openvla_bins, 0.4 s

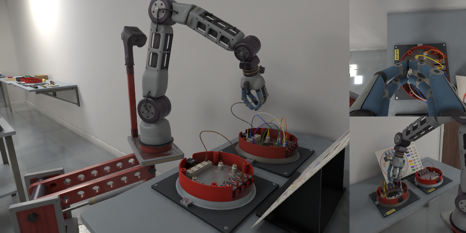R 346 -51 980, 31 79 52, 68 20 -70, 0, tips 18 -6 147, 18 8 145, -18 8 147, -18 -8 147. Base. Camera 414, -2 -96 -27

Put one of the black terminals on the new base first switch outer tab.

122 172 146 158 137 96 0 128 128 128 128 128 128 128 128 128 128 128 128 128 128 128
